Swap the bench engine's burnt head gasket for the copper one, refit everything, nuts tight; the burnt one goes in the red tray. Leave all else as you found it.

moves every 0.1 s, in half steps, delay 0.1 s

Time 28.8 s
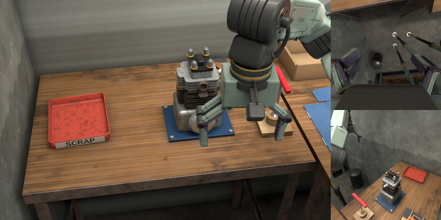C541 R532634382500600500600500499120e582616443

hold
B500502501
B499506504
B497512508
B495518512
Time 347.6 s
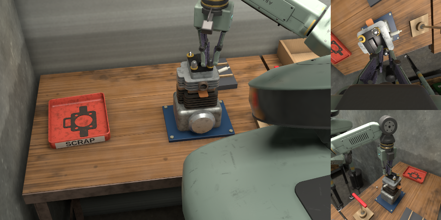C541 R526651470500600500592500462014e593623419

R500500502500614500500e498500500
R500500502500614502500e502506502
R500500502500614500500e499504504
R500500502500614500500e499504504
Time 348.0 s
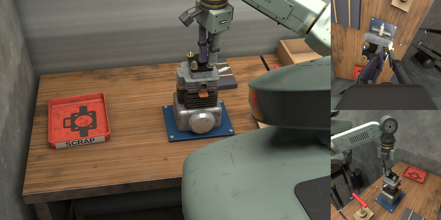C541 R526651470500600499534500406014e592621417

R500500502500614500500e500500500
R500500502500614500500e500502502
R502500502500612498500e500498500
R502500502500614498500e500500500
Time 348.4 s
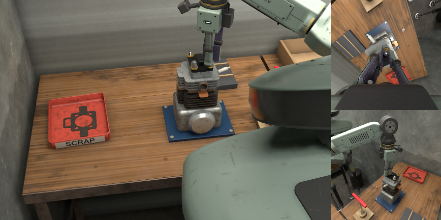C541 R526651471500600500453499412014e592622418

R502500502500614500500e499494494
R502500500500616500500e501496494
R502500500500614500500e502500498
R502500500500614500500e502502500
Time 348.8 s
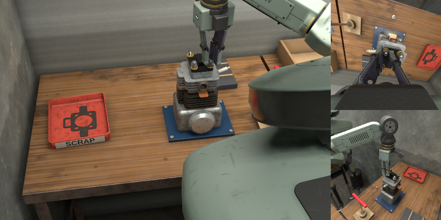C541 R526651471500600500403500476014e592621417

R502500500500614498500e502504502
R502500500500614498500e499504504
R502500498500616500500e500498498
R502500498500612500500e502502500
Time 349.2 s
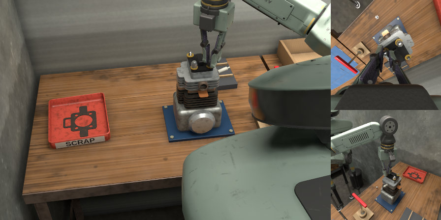C541 R527651471500600500417500555014e593622418

R502500498500614500500e502498498
R500500498500612500500e500498498
R500500498500606500500
R500500500500568500500
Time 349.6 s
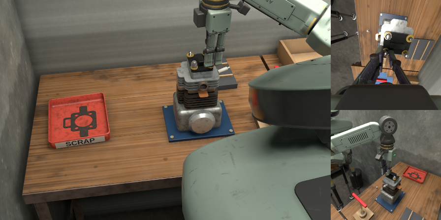C541 R527651470500600500484500599014e593621417

R500500500500526500500e498496498
hold
hold
R500500500500496500510
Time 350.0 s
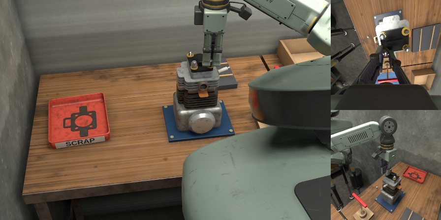C541 R527651470500600500505500600014e593620416

R500500500500490500507
R500500500500470500500
R498500500500446500500
R498500502500418500500
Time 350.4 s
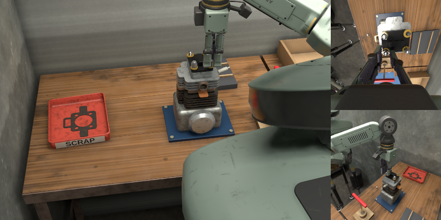C541 R527651470500600500489500599021e593621417

R498500502500398500500
R498500500500388500500
R498500498500384500500
R500500500500388500500
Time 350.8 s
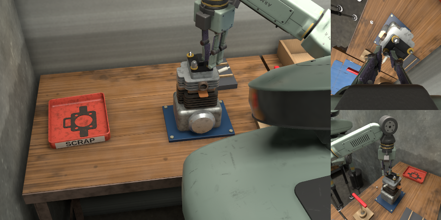C541 R527651470500600500425500566021e593627421

R500500500500386498500e495512511
R500500500500386498500e500498500
R500500500500388500500e500496498
R500500500500388500500e500500498
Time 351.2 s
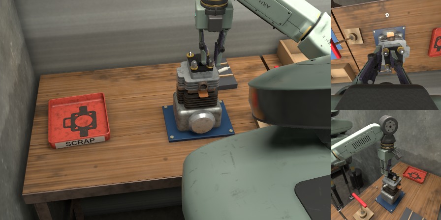C541 R527651470500600500401500488021e592631424

R500500500500388500500e500500500
R500500500500386500500e500498500
R500500500500386500500e500500500
R500500500500384500500e500500500
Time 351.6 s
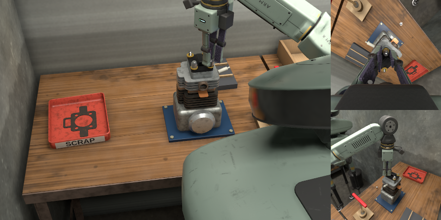C541 R527651471500600500442500419021e592631424

R500500500500386500500e500500500
R500500500500386500500e500500500
R500500500500386500500e500500500
R500500500500386500500e500498500
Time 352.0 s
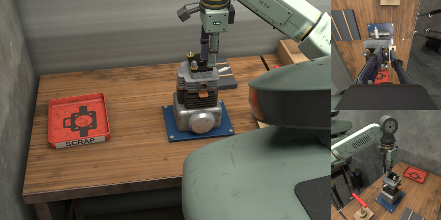C541 R527651470500600500521500402021e592631424

R500500500500386500500e500500500
R500500500500384500500e500500500
R500500498500386500500e500500500
R500500498500388500500e500500498
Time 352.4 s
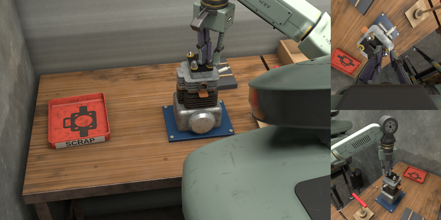C541 R527651470500600500587500451021e592631424

R500500498500390500500e500500498
R500500498500396500500e502500498
R502500498500404500487e502500500
R502502500500438500500
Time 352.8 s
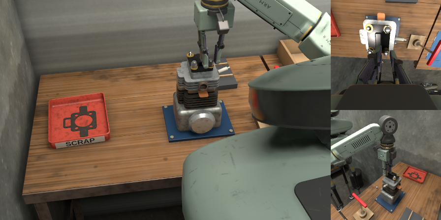C541 R527651470500600500596500527021e593631424

hold
R500500500500508500500
R500500500500530500500
R498500500500564500500e502474482
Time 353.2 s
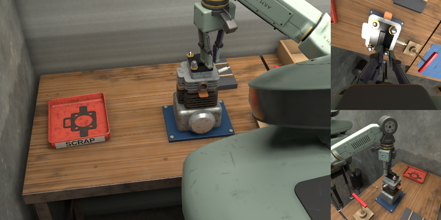C541 R527651470500600500592500539014e593631424

R498500500500596500500
R498500500500608498500
R498500502500610498500
R498500502500614500500e499478485
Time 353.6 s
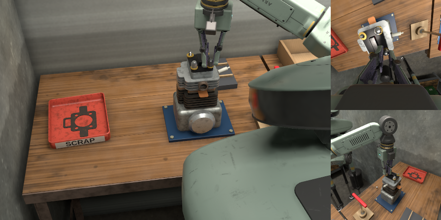C541 R526651470500600500596500472014e593625420

R500500502500614500500e499490494
R500500502500614500500e500498498
R500500502500612500500e500502502
R500500502500612500500e498498500
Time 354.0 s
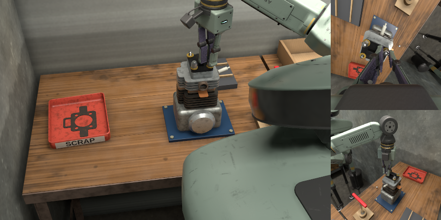C541 R526651470500600500544500410014e593622418

R500500502500614500500e500502502
R502500502500612498500e499494496
R502500502500614498500e498496498
R502500502500612500500e498496498
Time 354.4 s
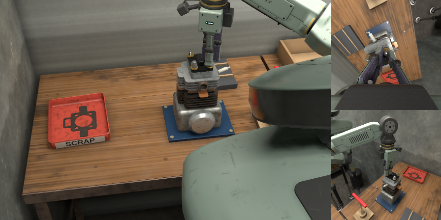C541 R526651471500600500464500407014e593621418

R502500502500614500500e500500500
R502500500500614500500e500502502
R502500500500614500500e500498498
R502500500500614500500e500500500
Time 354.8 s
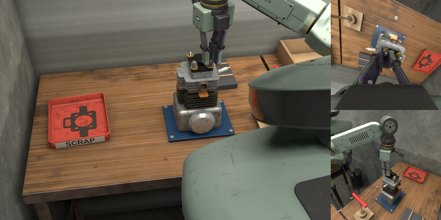C541 R526651471500600500407500463014e593621417

R502500500500614500500e500498500
R502500500498614500500e500500500
R502500498500608500500e500498498
R502500498500586500500e500502500
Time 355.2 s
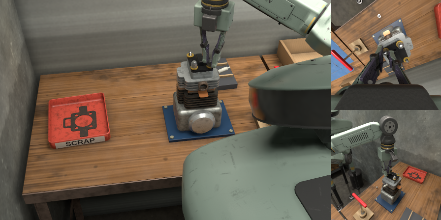C541 R527651471500600500410500545014e593621417

R500500500500562500500e501510506
R500500500498546500500
R500500500498538500500
R500500500500532500500
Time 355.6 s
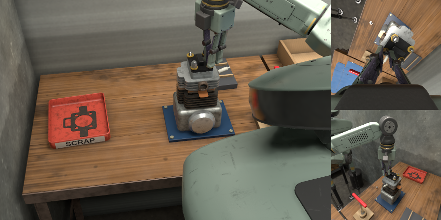C541 R527651471500600500439500579014e593622417

R500500500500528500500
R500500500500516500500
hold
hold
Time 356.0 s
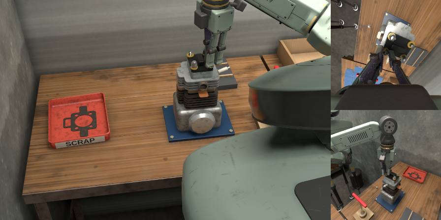C541 R527651471500600500452500588014e593620416

R500500500500500500510
R500500500500500500507e501506504
hold
hold
R500504500
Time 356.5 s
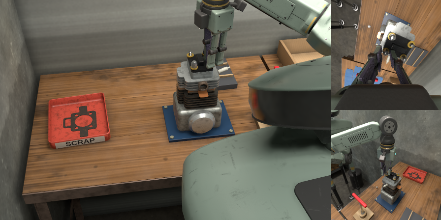C541 R527651471500600500452500588021e593620416

R502508500
R504510501500500500480
hold
hold
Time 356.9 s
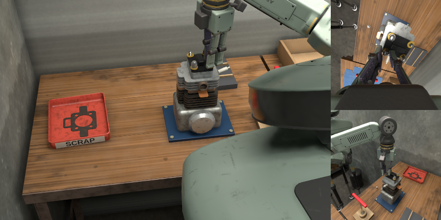C541 R527652471499600500452500588015e593621416

hold
hold
hold
R502502500500504498500
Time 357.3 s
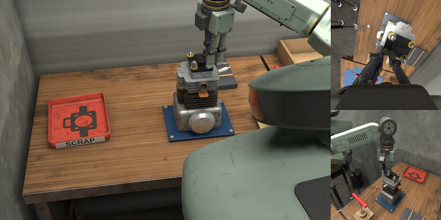C541 R527652471499600500452500588014e593621416

R502502500500512498500e501506506
R502502500500518500500
R502502500500518500500e502512509
R502502500500516500500
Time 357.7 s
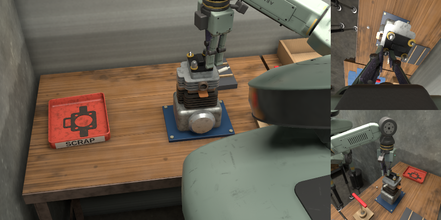C541 R527652471499600500460500591014e594622417

R502502500498516500500
R502502500500516500500
R502502500500516498500
R502502500500516498500
